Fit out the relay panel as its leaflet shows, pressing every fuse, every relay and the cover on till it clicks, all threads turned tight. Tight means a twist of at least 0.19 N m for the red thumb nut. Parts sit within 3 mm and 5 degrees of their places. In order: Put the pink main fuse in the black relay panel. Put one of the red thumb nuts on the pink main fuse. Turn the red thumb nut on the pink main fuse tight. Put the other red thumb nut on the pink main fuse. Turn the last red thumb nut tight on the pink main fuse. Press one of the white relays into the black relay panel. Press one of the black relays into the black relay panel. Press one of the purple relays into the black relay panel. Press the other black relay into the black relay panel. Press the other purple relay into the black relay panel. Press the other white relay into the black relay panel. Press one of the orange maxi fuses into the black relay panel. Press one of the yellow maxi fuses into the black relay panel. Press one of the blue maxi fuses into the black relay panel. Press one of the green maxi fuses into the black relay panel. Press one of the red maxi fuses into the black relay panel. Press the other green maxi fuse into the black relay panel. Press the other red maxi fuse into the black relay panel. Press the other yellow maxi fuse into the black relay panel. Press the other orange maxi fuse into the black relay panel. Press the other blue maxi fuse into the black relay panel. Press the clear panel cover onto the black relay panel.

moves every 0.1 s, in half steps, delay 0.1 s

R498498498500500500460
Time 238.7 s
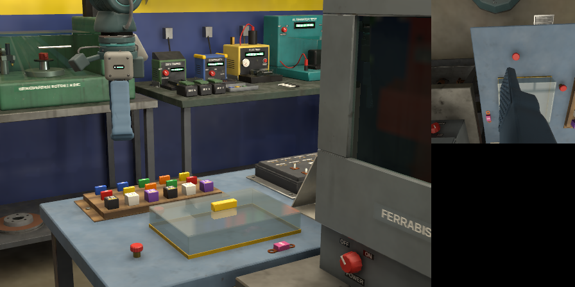C514 R458566511500600500481500598090e401440466

R495496505500496500460
R489490516500492500460
R478482541500478500460
R467474565500462500480
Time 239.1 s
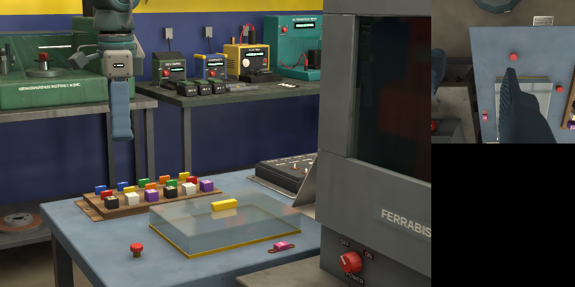C514 R456564514500600500474500597050e400440466

R463468589500442500500
R466464601502428500500
R478464606502420500500
R493464602502416502500
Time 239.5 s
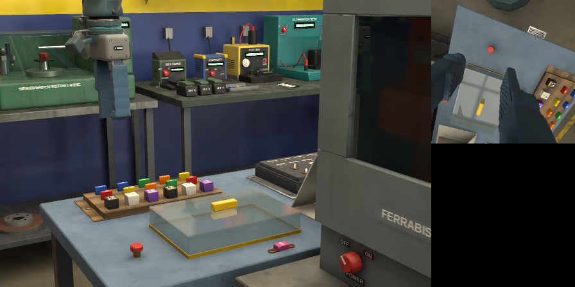C514 R447558533501600500434501575046e397441471

R508464599502416502500
R522466596502416500500
R537466597502418500500
R553464594502420500500
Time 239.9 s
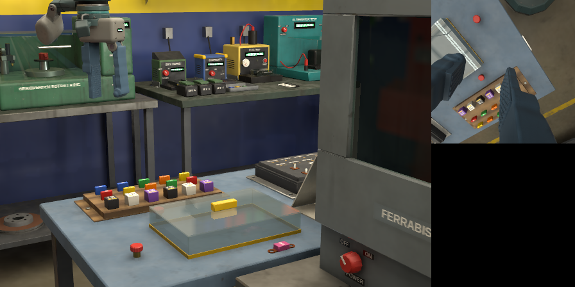C514 R438551552501600499403501525046e396443479

R562478579502430500500
R560500558502446498500
R542516535502466498500
R519522516502480498500
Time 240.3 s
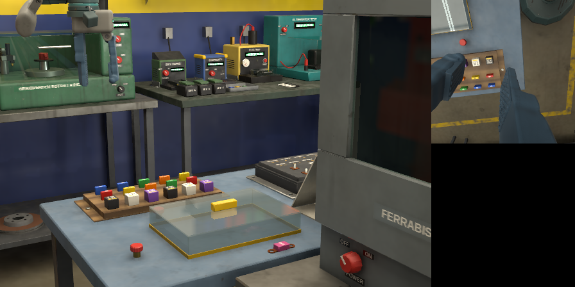C514 R430550567500600499401500485046e397446488

R503516505
R498506502500498498500
hold
hold
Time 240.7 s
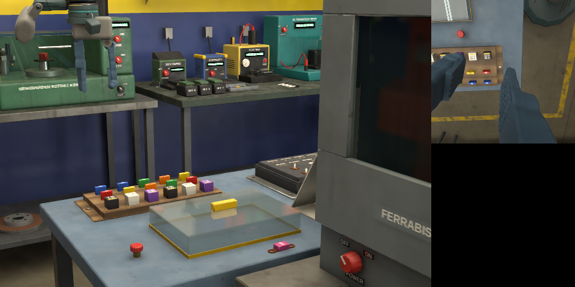C514 R430553568500600500402500481046e397447490

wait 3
R495496503
hold
R495496503
hold
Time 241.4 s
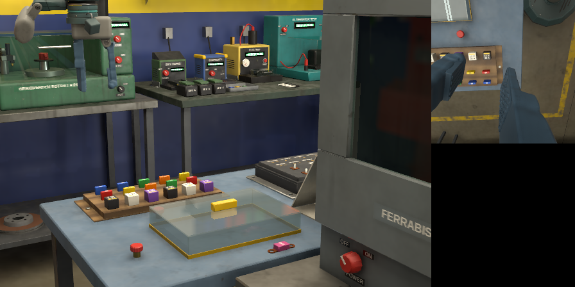C514 R430552568500600500402500481046e397447489

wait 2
B499503499
B496507497
B493513494
B491518491
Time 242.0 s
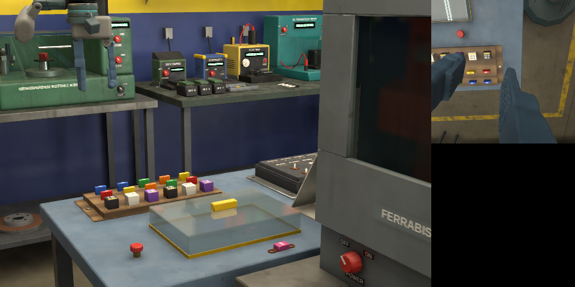C514 R429552569500600500402500482046e395447491

B489524489
B486529487
B483534484
B481539482
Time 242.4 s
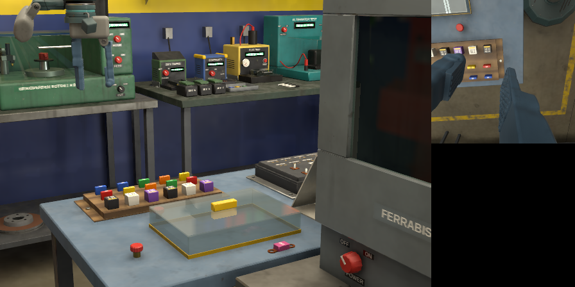C514 R427552576500600500401500485046e390447501

B479543480
B477547478
B475551476
B474555475
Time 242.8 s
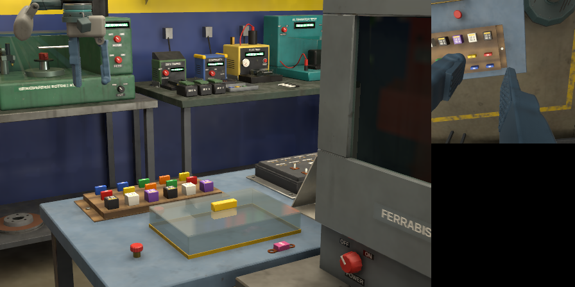C514 R422552589500600500400500491046e380447516

B472559474
B471562472
B469565470
B468567469
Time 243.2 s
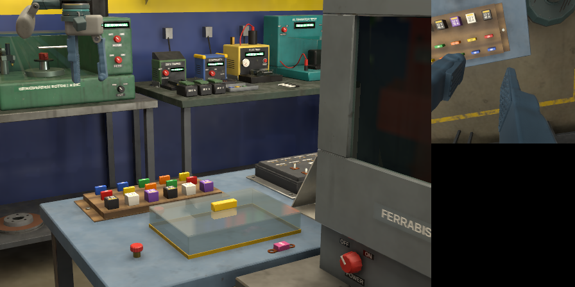C514 R417552606500600500400500498046e370447538

B467569469
B467570468
B467571467
B466572467
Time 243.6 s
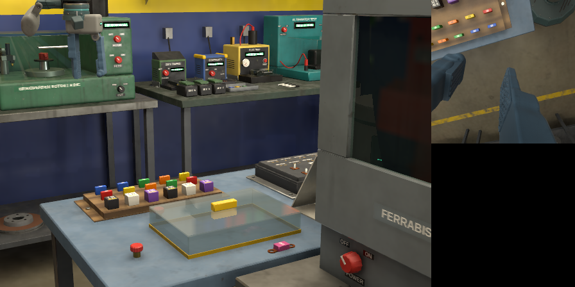C514 R413552627500600500400500507046e360447563

B466572467
B466572467
B466572467
B467571468
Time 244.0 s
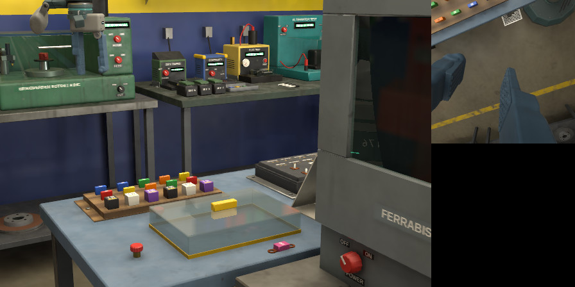C514 R411552648500600500401500516046e352447590

B467570468
B468568469
B469565470
B471562471
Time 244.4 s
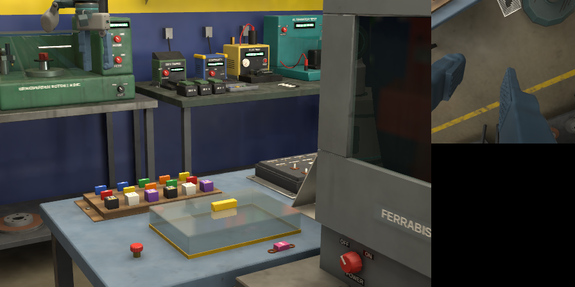C514 R411552670500600500403500525046e347447616

B472560472
B473557474
B474553476
B476549478
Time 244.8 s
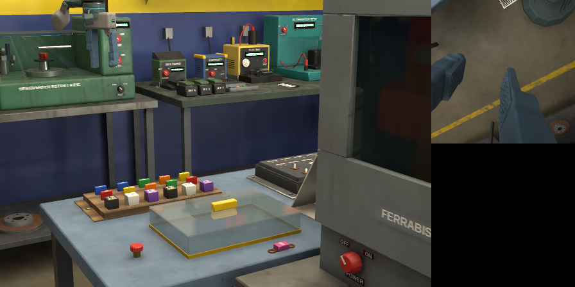C514 R413552687500600500405500533046e345447638

B478545479
B481540481
B483535484
B485531486
